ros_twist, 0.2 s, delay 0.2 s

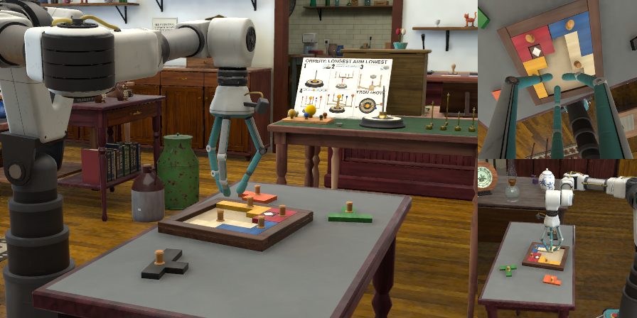R 496 -72 871, -1 -2 -100, -86 -51 2, 24, tips 0 -19 200, 15 9 200, -16 9 200. Base. Camera 872 -1248 1166, -29 94 -19, 96 29 0

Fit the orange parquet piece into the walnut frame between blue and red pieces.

twist: {linear: {x: -0.002, y: 0.229, z: 0.001}, angular: {x: 0.00, y: -0.01, z: -0.38}}
gripper: {position: 0.024}
thumb: {thumb_x: 0.000, thumb_y: 0.000, thumb_z: 0.000}
index: {index_x: 0.000, index_y: 0.000, index_z: 0.000}
middle: {middle_x: 0.000, middle_y: 0.000, middle_z: 0.000}
cmd_vel: {linear: {x: 0.000, y: 0.000}, angular: {z: 0.00}}
